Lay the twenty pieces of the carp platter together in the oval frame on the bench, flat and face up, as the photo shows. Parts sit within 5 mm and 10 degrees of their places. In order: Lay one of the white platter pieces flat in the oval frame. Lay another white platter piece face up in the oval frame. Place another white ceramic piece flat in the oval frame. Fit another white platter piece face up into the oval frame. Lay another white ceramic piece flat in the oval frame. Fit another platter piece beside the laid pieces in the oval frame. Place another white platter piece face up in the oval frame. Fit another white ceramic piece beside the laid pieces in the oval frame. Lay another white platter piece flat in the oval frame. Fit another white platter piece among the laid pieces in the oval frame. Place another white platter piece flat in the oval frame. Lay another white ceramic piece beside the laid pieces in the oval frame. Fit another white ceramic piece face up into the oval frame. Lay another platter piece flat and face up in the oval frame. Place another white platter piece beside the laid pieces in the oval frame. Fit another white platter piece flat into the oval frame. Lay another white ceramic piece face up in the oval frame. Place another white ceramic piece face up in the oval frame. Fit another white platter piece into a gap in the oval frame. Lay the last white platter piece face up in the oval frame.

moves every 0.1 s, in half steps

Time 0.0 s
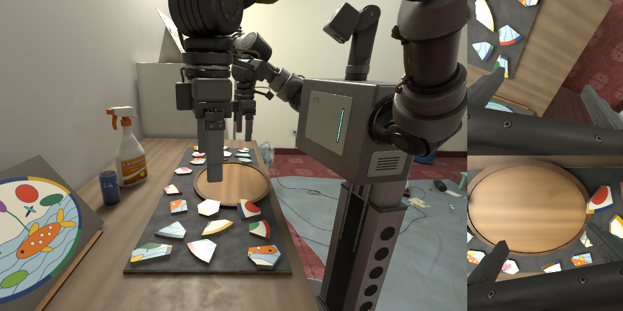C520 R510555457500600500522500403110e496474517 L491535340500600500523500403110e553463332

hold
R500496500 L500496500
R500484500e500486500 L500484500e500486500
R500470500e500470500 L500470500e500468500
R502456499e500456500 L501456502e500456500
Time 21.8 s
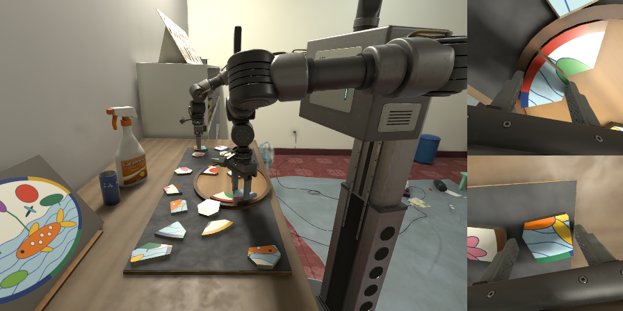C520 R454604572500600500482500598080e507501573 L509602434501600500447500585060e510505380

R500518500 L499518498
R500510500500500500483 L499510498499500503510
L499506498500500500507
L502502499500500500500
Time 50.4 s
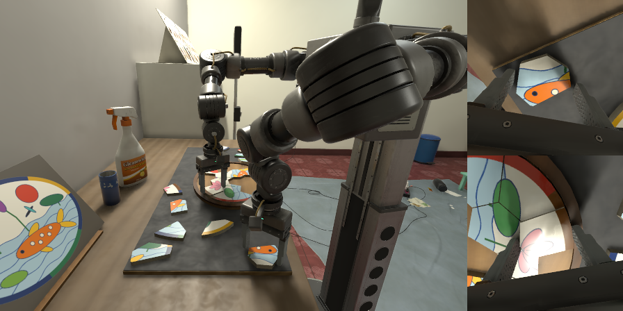C520 R484603445500600500417500445074e481498495 L520606369500600500419500558084e532503319

hold
hold
L501498502
R500492500 L501488502
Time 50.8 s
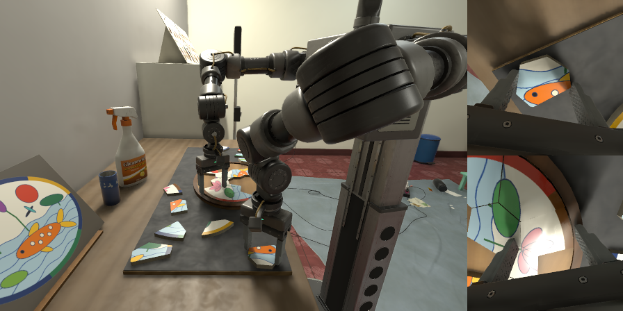C520 R484603445500600500417500445081e481498495 L520606369500600501419500558073e532503319

R501482502500502500500 L499476503498500501492
R502472506500510500500 L498462511498506501500
R503468512500522500515 L498454528499514498500
R508474526500544500500 L492460559499530498500
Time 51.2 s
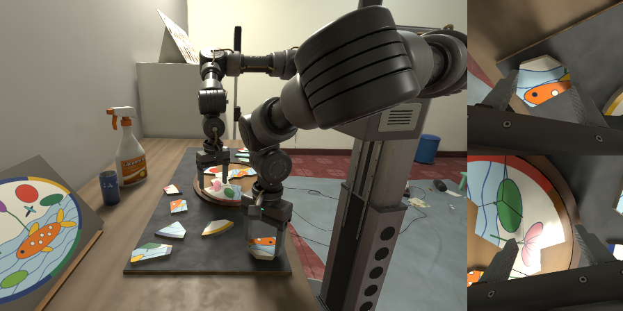C520 R485598446500600500413500451085e480495497 L520599371500600500421500562073e531499320

R510484539500568500500 L485474588500544500500
R512492553500586500500 L483490613500556500500
R512496557500594500500 L482496623500560500500e435496614
R514500556500596500500 L482500623500560500500
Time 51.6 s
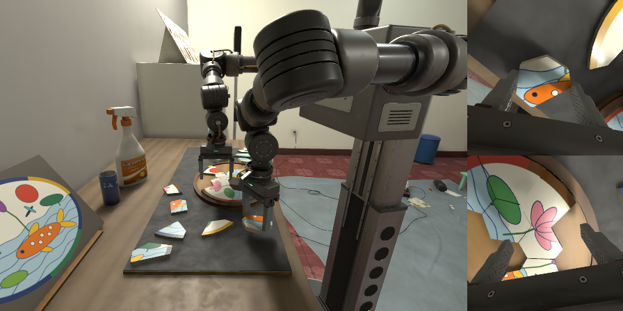C520 R486596454500600500400500495096e480496508 L517596388500600500444500583073e519497339

R515500550500592500500e502506552 L483502613500556500500
R513498540500572500500 L489504590500546500500
R509498528502550499500 L491504562501532502500
R505500514502528499500 L495504532503518501500
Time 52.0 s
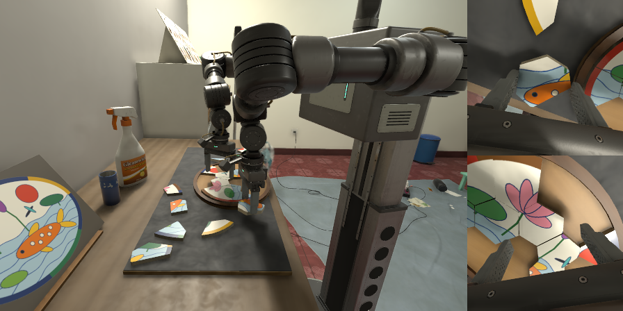C520 R489595464500600500415500553096e480497516 L514597411500600499479501598073e512498358

L499504513
R501500497500502500500
R502498499 L500500500500500500500
hold
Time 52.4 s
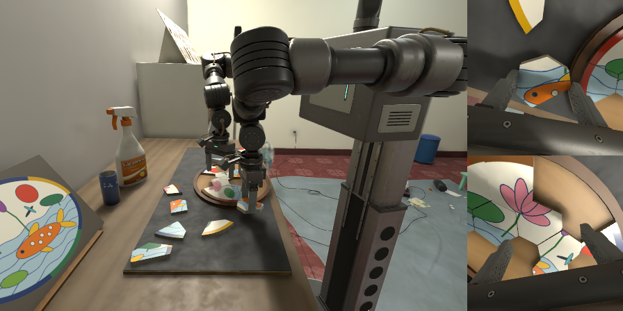C520 R489596465500600500418500557096e480497517 L514597412500600500482500598073e512498359

hold
hold
B500500497
R499500498 B500500487
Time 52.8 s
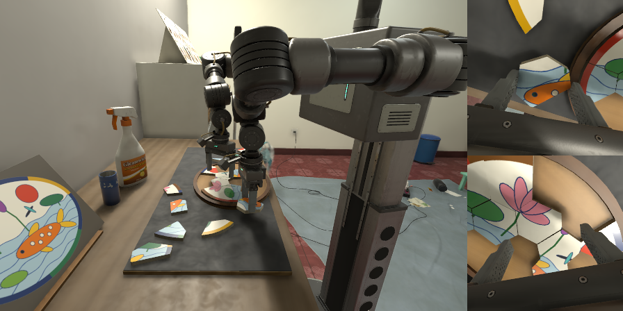C520 R489595465500600500418500557096e481497517 L514597413500600500482500598073e511498360

B500500472
R501500504 B500500457
B500500445
L499500506 B500500435
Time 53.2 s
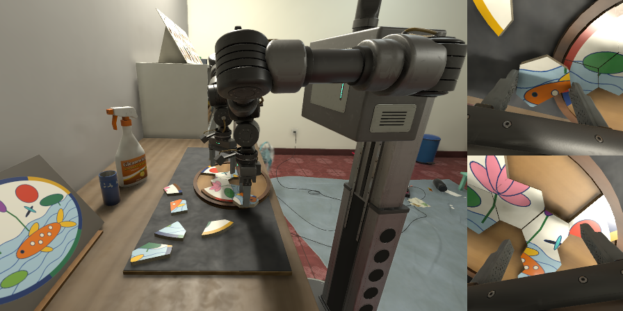C520 R492595478500600500425500566096e489497531 L510597423500600500493500600073e502498370

B500500428
R501500502 B500500425
B500500422
B500500424
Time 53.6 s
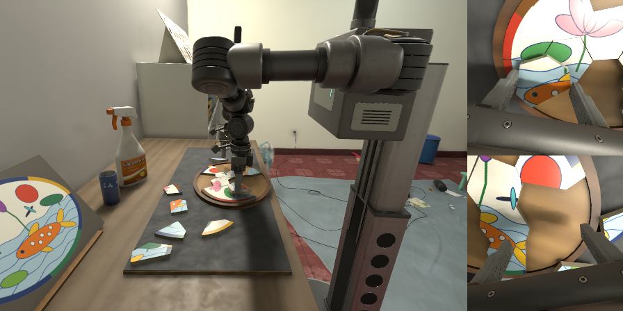C520 R501596502500600500441500581096e510497554 L507597444500600500514500599073e488498395

B500500430
B500500438
B500500448
R499498496 B500500461
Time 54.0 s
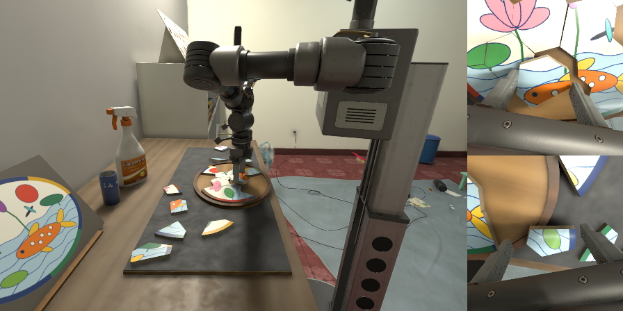C520 R513596521500600500457500590096e531497570 L508597463500600500532500595073e481498417

B500500474
L499498496
R498500497
hold
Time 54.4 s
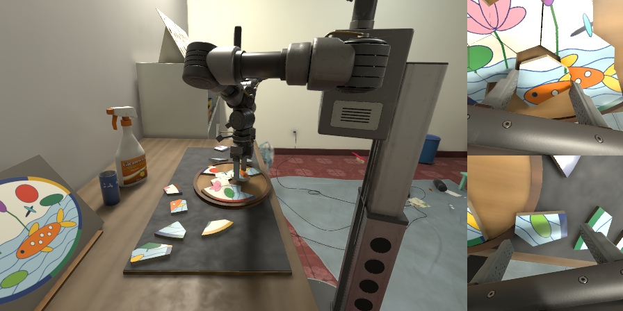C520 R516595525500600500461500592096e537497574 L509597467500600500537500593073e479498423

hold
hold
hold
R500502500497500502500 L502502499
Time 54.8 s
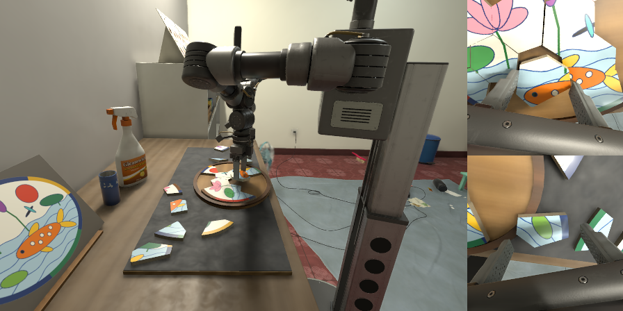C520 R516596524500600500461500592096e536497573 L509597467500600500536500593073e479498423

R498506497490500507500 L499506496
R496512491481498511500 L498508494500498500500
R494516492474498515500 L499508496
R495514493477498516500 L501508497
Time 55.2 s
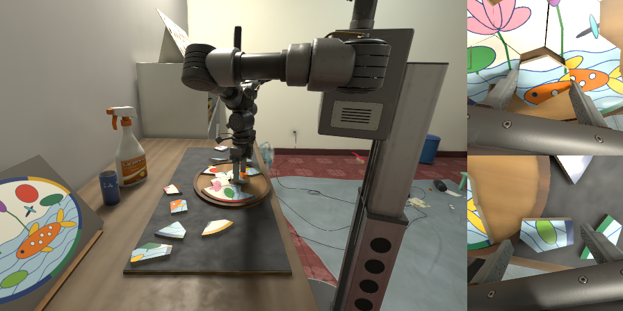C520 R515598523494599489460508591096e542501580 L509599466500600500536500593073e479499422

R496510498483500511500 L501506497
R498508497 L499506496500498500500
R498510497 L499506496
R499516496 L498514497
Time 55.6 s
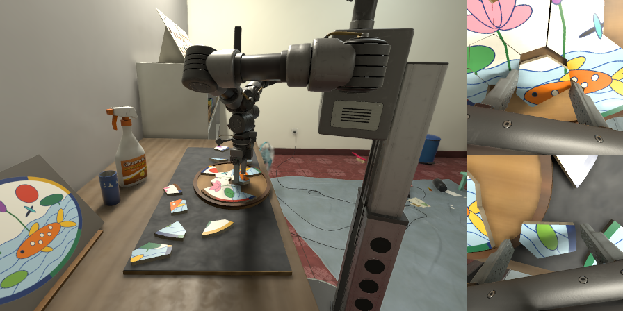C520 R515600522489598482459512590096e547505584 L509600465500600500535500594073e479501422

R502520499 L499518498
R501516502 L494514502
R501510502500500500483 L488506503500500500510
L488502501500500500507
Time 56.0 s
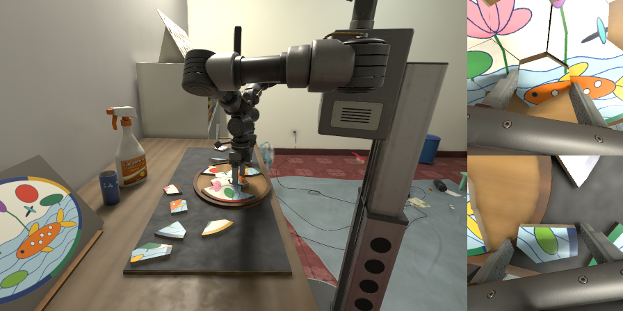C520 R515603522489598482459512590096e547507584 L508603465500600500535500594075e479503421

hold
hold
hold
hold
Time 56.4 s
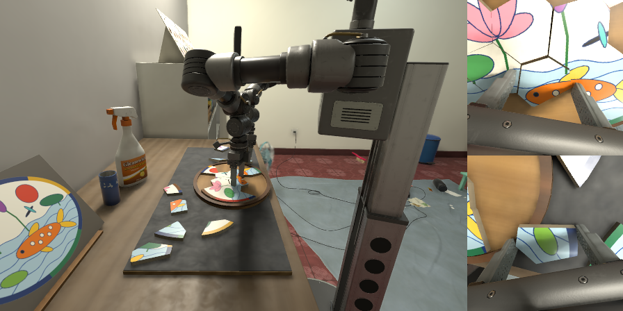C520 R515603522489598482459512590085e547507584 L507603465500600500535500594080e479503421

R501498502500500500491 L501498502
R501492502505500497500 L500492500
R503482501510502493500 L499482498
R503472493513508491500 L493472493500504500500
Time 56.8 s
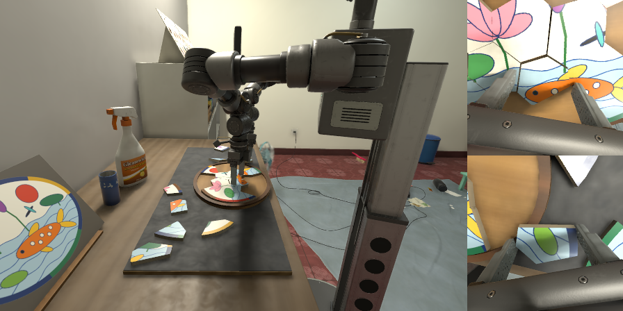C520 R515602523491598485460510591085e545506582 L507601465500600500535500594080e479501421

R503466483515518490500 L484468484500510500481
R504472463514538488500 L466474468500520500500
R505480443513558487500 L449484450500528500500
R507492425511572488500e435498409 L434494439500536500500
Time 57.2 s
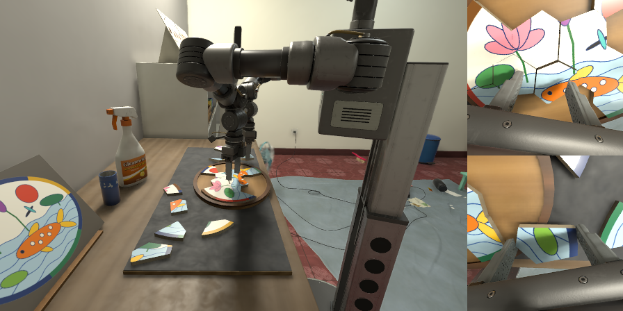C520 R516596516496600495483504599085e535501572 L501596460500600500546500589061e476496413

R505496415509582489500e439504404 L427498431500540500500
R507500411505586494500e447496405 L426500430500540500500
R508500412502588499500e456494411 L426498430500542500500
R507498415500584500500e465500417 L428498433500542500500
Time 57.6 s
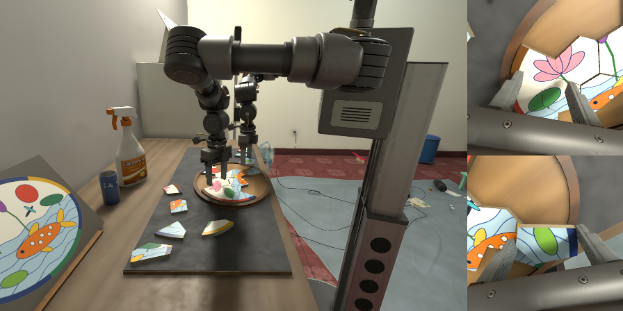C520 R517596501500600500534500594085e524501553 L487596448500600500566500575061e474493396

R508500412498586501500e470502417 L427500431500542500500
R505498412500586500500e473496414 L425498433500542500500
R505500412500586500500e479502415 L427502431500542500500e505500433
R505498412499586498500e483502415 L428504433501540502500e507506439
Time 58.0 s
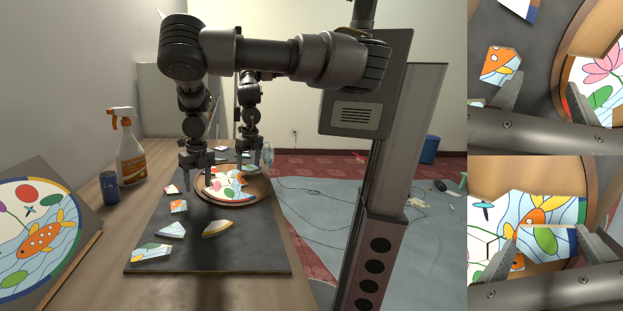C520 R518596483500600500581500559085e518501535 L472596434501600500585499552061e475491382

R506500413498586501500e486498412 L433510437498536501500
R506498413498588501500e490498415 L446514452498530501500
R506500413500586500500 L463516467500522500500
R507504415499584498500 L480514482500512500500
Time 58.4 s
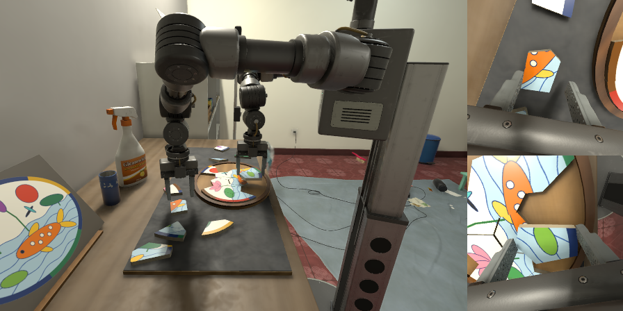C520 R519596463500600500600500495085e516502518 L459599422500600500596500529061e476492376

R506508421500578500500 L493510493
R505512436498562501500
R502512457498544501500 L501502502
R501512477500524500500
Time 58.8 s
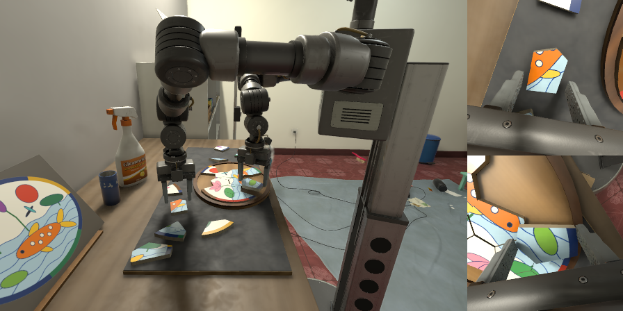C520 R520598450500600500588500452085e517508506 L458600420500600500596500528061e476493375

R502508492500510500500
R502504499
R501502502
hold
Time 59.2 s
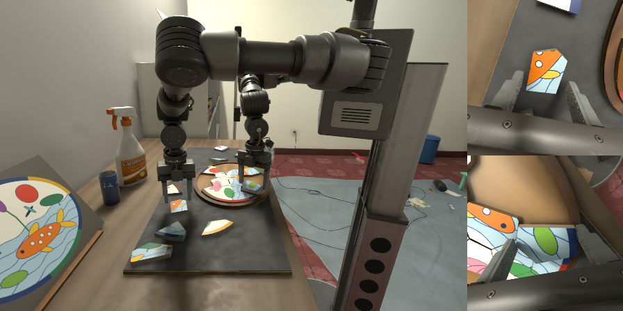C520 R520599448500600500585500448085e517509505 L458600421500600500596500528061e475493375

hold
hold
R499504503500502500500 L501504502
R499508503 L501510502501502502500
R499510503 L501514502
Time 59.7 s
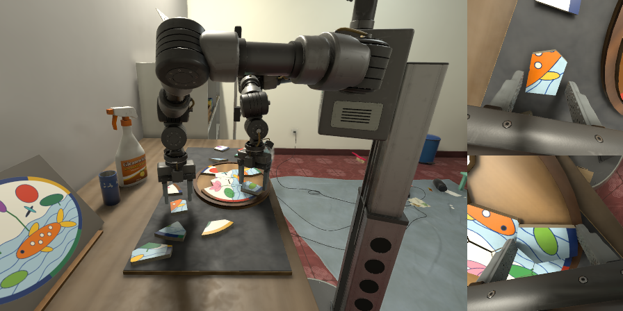C520 R520600449500600500585500447085e517510505 L458601421500600500596500527061e475494376

R500508500 L500514500
R497508499 L500516500
R494506499 L502520499e499524498
R494506499 L503518501e501528494
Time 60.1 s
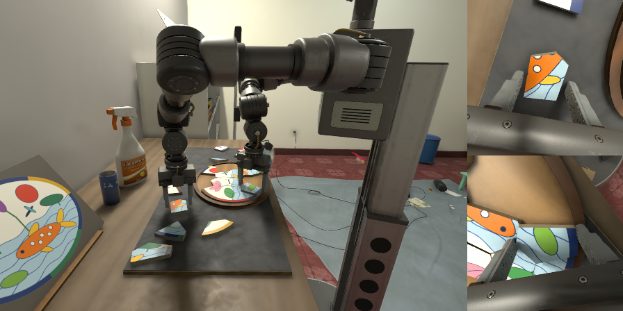C520 R519602449500600500585500447085e518511505 L458605421500600500596500527061e475497376

R497506499501500502510 L500510500500500500484e501520494
R500504500501500502507 Le501510497
hold
hold
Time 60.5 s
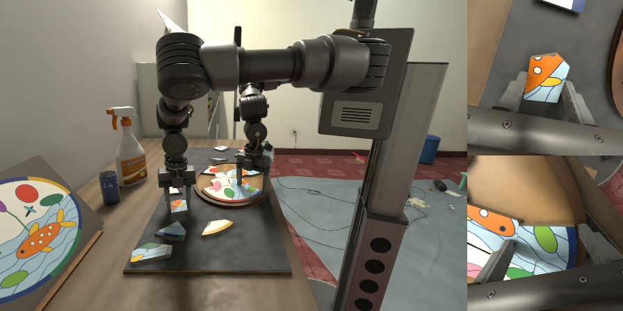C520 R519603449499600500585501447092e518511504 L458606421500600500596500527050e476499375

hold
hold
R500498500 L500498500500500500492
R500492500 L500490500
R499482503 L503476501
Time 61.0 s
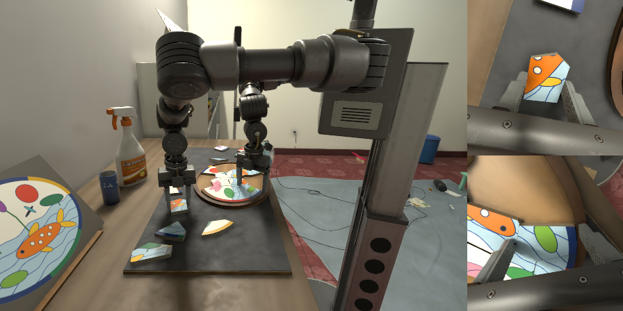C520 R519602449500600500585500447092e518511504 L458604421500600500596500527050e476499375

R500472514500496500500 L509460506500498500500
R501468530500492500483e492460527 L516454513
R501474565500480500500e492458559 L534462525500498500500
R500484597500470500500e495466588 L551476540499496498500
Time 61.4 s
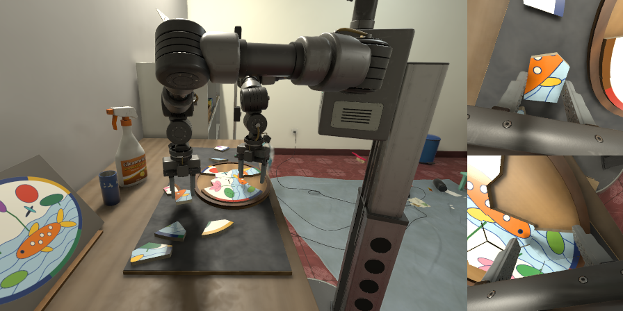C520 R519596458499600500590501456075e516504510 L463597424499600500596500528050e476494374

R498492622499464498500e502478613 L564488551499494498500
R499498634501460497500e510478624 L569496559
R498500639502456499500 L574500559500496500500
R500500638500456500500 L575502557500494500500
